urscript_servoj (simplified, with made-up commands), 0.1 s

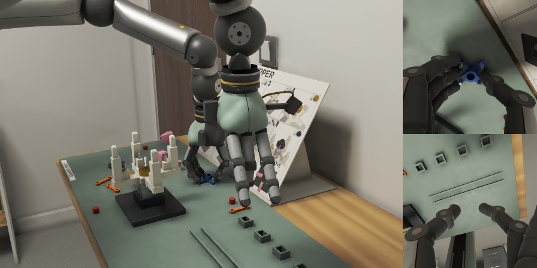R joints 123 47 -127 110 -71 16 -106, 503 -286 181, 0 0 -100, -25 -97 0, 26, tips 0 -23 145, 23 99 133, 0 21 147, -23 102 129. L joints 92 6 -117 66 -67 12 -71, 607 58 28, 0 2 -100, 74 -67 -1, 27, tips 0 23 145, 23 -23 146, 0 -22 146, -23 -21 146. Torso joints 780. Base. Camera 172 -856 479, 40 86 -32, 90 -43 -4
right: servoj([2.1454, 0.8176, -2.2184, 1.9270, -1.2457, 0.2814, -1.8587])
right: rq_move(203)
right: set_thumb([0.000, -0.023, 0.145])
right: set_index([0.023, 0.099, 0.133])
right: set_middle([0.000, 0.021, 0.147])
right: set_ring([-0.023, 0.102, 0.129])
left: servoj([1.6054, 0.1073, -2.0403, 1.1433, -1.1699, 0.2105, -1.2377])
left: rq_move(201)
left: set_thumb([0.000, 0.023, 0.145])
left: set_index([0.023, -0.023, 0.146])
left: set_middle([0.000, -0.022, 0.146])
left: set_ring([-0.023, -0.021, 0.146])
set_torso([0.780])
set_base([0.000, 0.000, 0.0000])

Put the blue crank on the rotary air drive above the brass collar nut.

right: rq_move(204)
right: set_thumb([0.000, -0.022, 0.145])
right: set_index([0.023, 0.103, 0.129])
right: set_middle([0.000, 0.020, 0.147])
right: set_ring([-0.023, 0.103, 0.129])
left: rq_move(220)
left: set_thumb([0.000, 0.019, 0.145])
left: set_middle([0.000, -0.017, 0.146])
left: set_ring([-0.023, -0.018, 0.146])
set_base([0.000, 0.000, -0.0001])
